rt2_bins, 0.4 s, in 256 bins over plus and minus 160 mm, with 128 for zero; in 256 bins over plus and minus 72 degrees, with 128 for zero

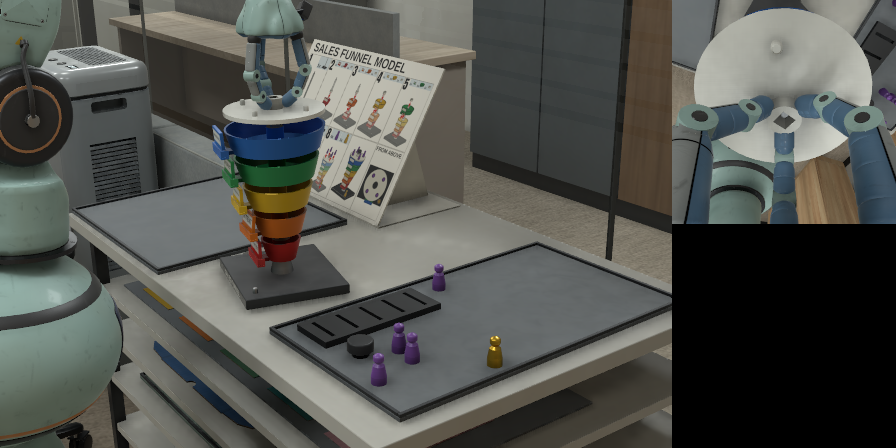R 364 43 1070, -1 -3 -100, -9 -100 3, 21, tips 0 -18 145, 16 9 146, -16 10 146. Base. Camera -327 -1188 1389, 51 79 -34, 83 -55 -3

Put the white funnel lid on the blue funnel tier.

0 128 128 122 128 128 128 244 128 128 128 128 128 128 128 128 128 128 128 128
